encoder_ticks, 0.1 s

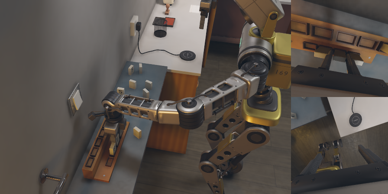R joints 122 61 -89 127 -59 104 -111, 300 -220 281, 0 0 -100, 0 -100 0, 110. L joints 85 56 -96 64 92 -80 13, 517 440 49, 0 0 -100, 10 -100 0, 39. Torso joints 422. Camera 171 1117 983, 22 -70 -68, -95 -31 1
3442,2745,1035,3489,1373,3226,788,110,3015,2684,958,2771,3094,1141,2198,39,422

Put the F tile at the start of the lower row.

3442,2745,1035,3489,1373,3226,788,110,3028,2688,963,2777,3093,1125,2200,39,422
